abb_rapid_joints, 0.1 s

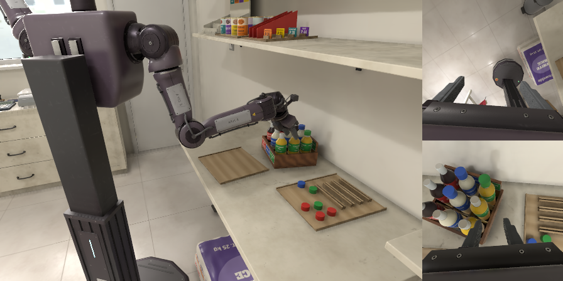R joints -3 12 57 95 -36 -64 28, 386 -645 180, 42 -40 -82, -70 -72 -1, 42. L joints -18 137 32 109 -79 44 135, 431 299 507, 0 0 -100, 0 -100 0, 110. Torso joints 936. Base. Camera -700 -607 647, 87 26 -42, 27 -96 -4
T_ROB_R: MoveAbsJ [-2.9,12.4,56.7,94.9,-36.4,-63.5,28.4], vmax, fine, tool0;
T_ROB_R: g_MoveTo 41.8;
T_ROB_L: MoveAbsJ [-17.8,137.3,32.4,108.9,-78.5,43.6,134.7], vmax, fine, tool0;
T_ROB_L: g_MoveTo 110.0;
Set_torso [935.8];
Set_base [0.0,0.0,0.0];

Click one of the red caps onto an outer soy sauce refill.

T_ROB_R: MoveAbsJ [-6.7,10.4,62.9,94.9,-41.4,-59.2,28.1], vmax, fine, tool0;
